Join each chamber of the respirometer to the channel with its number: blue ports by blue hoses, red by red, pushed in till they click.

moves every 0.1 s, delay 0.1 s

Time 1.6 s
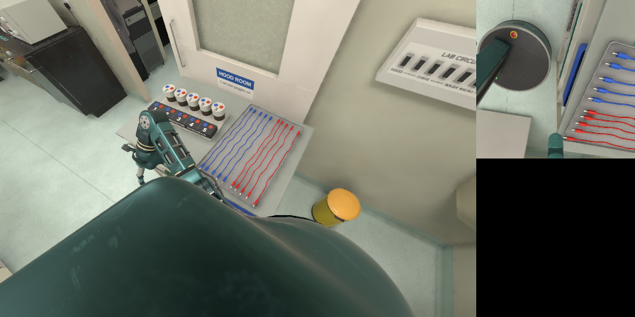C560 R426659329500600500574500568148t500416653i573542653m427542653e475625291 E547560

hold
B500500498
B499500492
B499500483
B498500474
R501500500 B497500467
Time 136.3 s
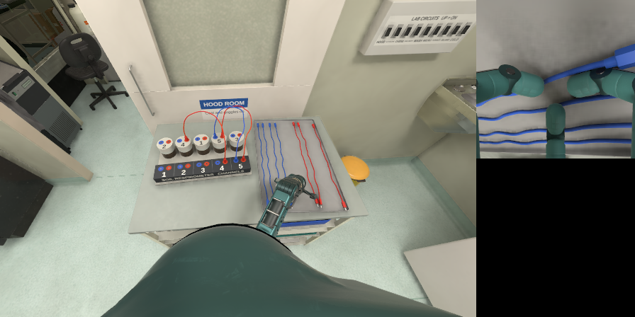C554 R560697346500595532412516455025t500479636i518510636m482510636e510647264 E492554

R507490502499500500500
R501483499497500500500
R499485497492499500500
R501493494486499500500
R502497493483499500500
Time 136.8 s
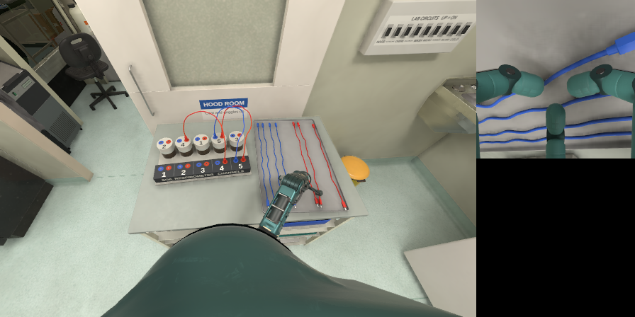C554 R563691345500596527413513453025t500479636i518510636m482510636e512646267 E492554

R503498493483499500500
R503498493483499500500
R503497492483498500500
R502497492483498500500
R502497493483499499500
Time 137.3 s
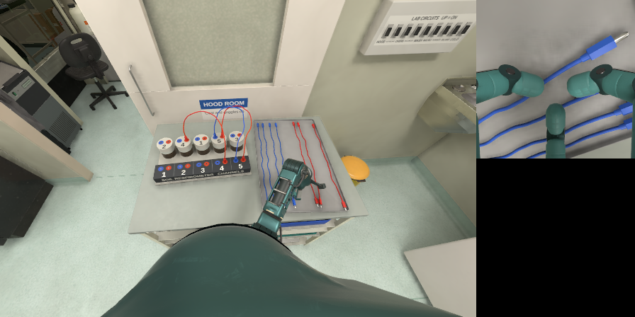C554 R564690340500600495414498450025t500479636i518510636m482510636e517642277 E492554

R502498493483499499500
R502498494484499500500
R502498495487499500500
R502499496491499500500
R501499497495500500500
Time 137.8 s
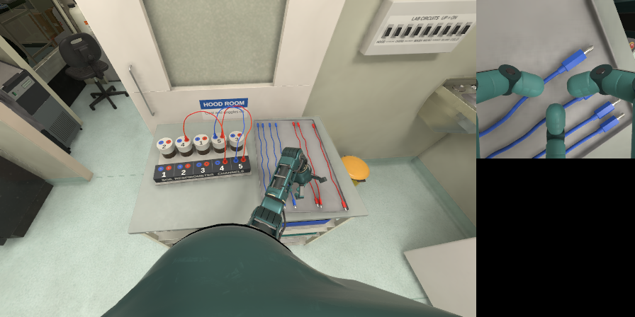C554 R566689335501594465415482451025t500479636i518510636m482510636e521635289 E492554

hold
hold
hold
R499507496500499500500
R499513492500498500500
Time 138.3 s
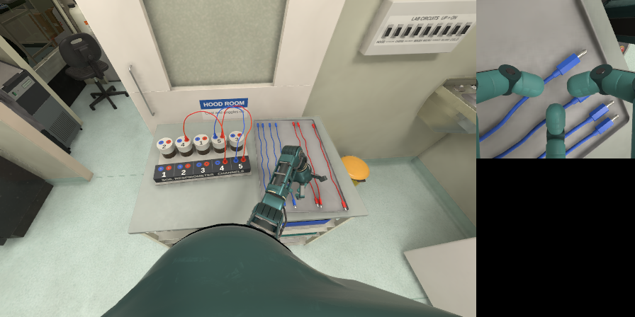C554 R566689335501593462415481451025t500479636i518510636m482510636e521635289 E492554

R499516491
R499515493501499500500
R499514496
R499512499
R500507500
